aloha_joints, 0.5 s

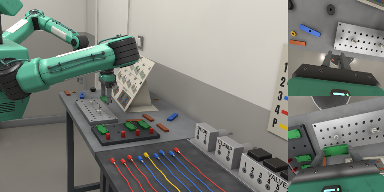R joints 113 35 -110 113 -75 78 -96, 512 -124 104, 0 0 -100, 20 98 -1, 79. L joints 121 35 -113 116 111 -75 62, 489 123 132, 0 0 -100, -20 -98 0, 30. Torso joints 601. Base. Camera -181 -1364 549, 57 77 -29, 81 -58 6
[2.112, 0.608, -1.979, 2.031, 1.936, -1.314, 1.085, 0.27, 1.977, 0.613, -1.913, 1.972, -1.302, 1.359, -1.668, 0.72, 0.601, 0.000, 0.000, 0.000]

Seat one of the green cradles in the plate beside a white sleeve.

[2.112, 0.608, -1.979, 2.031, 1.936, -1.313, 1.085, 0.27, 1.908, 0.584, -1.945, 1.967, -1.379, 1.297, -1.636, 0.62, 0.601, 0.000, 0.000, 0.001]
